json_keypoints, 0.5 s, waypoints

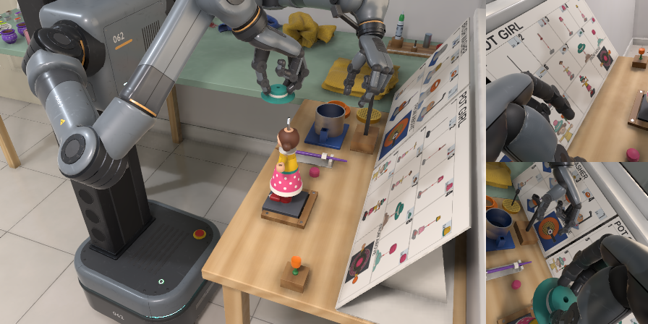R 528 -69 285, -1 0 -100, 72 69 -1, 27, tips 17 25 123, 25 68 125, 6 69 125, -14 43 56. L 641 132 190, -23 -31 -92, -81 59 0, 30, tips 17 -14 124, 26 -78 125, 6 -44 75, -13 -41 66. Base. Camera 836 -779 680, -39 70 -60, 88 47 -3
{"right": {"points": [528.6, -68.9, 404.5, 510.7, -85.3, 284.7, 544.6, -52.9, 284.4], "thumb": [16.7, 24.9, 123.4], "index": [25.4, 68.0, 124.8], "middle": [5.6, 68.6, 124.5], "ring": [-13.5, 42.5, 56.3]}, "left": {"points": [668.1, 169.7, 300.6, 620.5, 146.9, 190.0, 660.9, 117.6, 189.9], "thumb": [16.5, -14.5, 123.5], "index": [26.4, -78.2, 125.1], "middle": [5.6, -43.6, 74.7], "ring": [-13.1, -40.5, 66.2]}, "base": [0.0, 0.0, 0.000]}

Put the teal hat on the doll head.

{"right": {"points": [564.2, -92.6, 384.5, 551.7, -104.8, 264.6, 575.3, -81.2, 264.4], "thumb": [18.5, 40.5, 119.3], "index": [24.4, 58.9, 122.6], "middle": [5.6, 62.0, 122.3], "ring": [-13.4, 42.3, 56.8]}, "left": {"points": [668.2, 169.7, 300.4, 620.3, 147.1, 189.9, 661.2, 117.4, 189.7], "thumb": [16.6, -14.4, 123.5], "index": [26.5, -78.2, 125.0], "middle": [5.6, -43.6, 74.8], "ring": [-13.2, -40.5, 66.3]}, "base": [0.3, 0.0, 0.000]}
